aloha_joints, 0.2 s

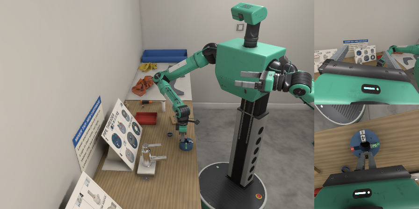R joints 50 42 -86 115 52 -80 -62, 430 -144 913, 3 3 -100, 68 73 4, 11. L joints 37 71 -5 126 -54 44 -27, 482 242 1491, 42 -91 -7, -91 -41 -7, 110. Torso joints 822. Base. Camera 1274 736 1899, -51 -69 -51, -79 61 -4
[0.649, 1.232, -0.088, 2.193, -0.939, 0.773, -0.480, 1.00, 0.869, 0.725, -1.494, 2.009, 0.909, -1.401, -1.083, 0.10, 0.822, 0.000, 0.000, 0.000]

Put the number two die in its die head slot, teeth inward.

[0.650, 1.232, -0.089, 2.193, -0.939, 0.773, -0.479, 1.00, 0.867, 0.724, -1.496, 1.998, 0.907, -1.396, -1.090, 0.00, 0.822, 0.000, 0.000, 0.000]
